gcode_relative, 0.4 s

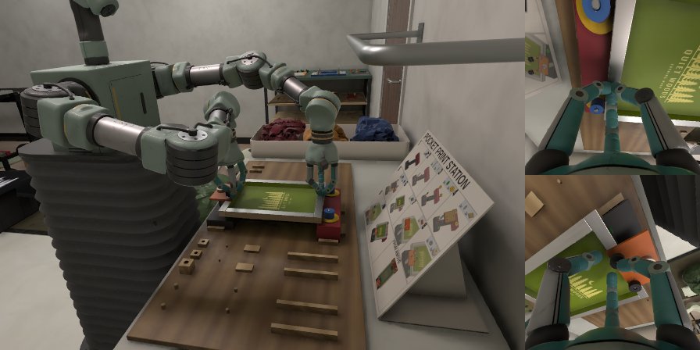R 370 -4 112, 1 1 -100, -47 88 0, 28, tips 0 -26 146, 9 11 139, -23 12 146. L 624 48 97, 0 0 -100, -81 -59 0, 0, tips 0 4 146, 5 -5 146, -5 -5 146. Base. Camera 661 -829 521, -21 90 -39, 98 21 -6

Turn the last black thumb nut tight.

T1 G91 G1 X-0.6 Y0.8 Z0.1 A0.1 B0.0 C9.8 S25.3
T1 M100 (thumb) 0.0 6.4 0.0
T1 M100 (index) -21.1 -11.5 -2.1
T1 M100 (middle) 5.9 -2.9 0.1
T2 G91 G1 X-0.1 Y0.8 Z-0.1 A0.0 B0.0 C0.0 S23.2
M100 (base) 0.1 0.3 0.0
